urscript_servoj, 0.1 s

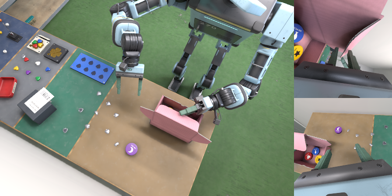R joints 108 42 -54 93 -115 78 21, 680 -229 199, 62 25 -75, 37 -93 0, 76. L joints 68 9 -25 103 -140 47 85, 656 14 171, 72 -69 -10, 13 -1 99, 29. Torso joints 333. Base. Camera 994 -30 1003, -37 -13 -92, -44 89 5
servoj([1.8912, 0.7340, -0.9417, 1.6205, -2.0151, 1.3585, 0.3703]) # right
rq_move(79) # right
servoj([1.1861, 0.1498, -0.4299, 1.7927, -2.4394, 0.8166, 1.4915]) # left
rq_move(187) # left
set_torso([0.333])
set_base([0.000, 0.000, 0.0000])

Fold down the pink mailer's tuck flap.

servoj([1.8909, 0.7337, -0.9416, 1.6193, -2.0149, 1.3581, 0.3697]) # right
servoj([1.1851, 0.1511, -0.4304, 1.7909, -2.4364, 0.8057, 1.4827]) # left
rq_move(175) # left
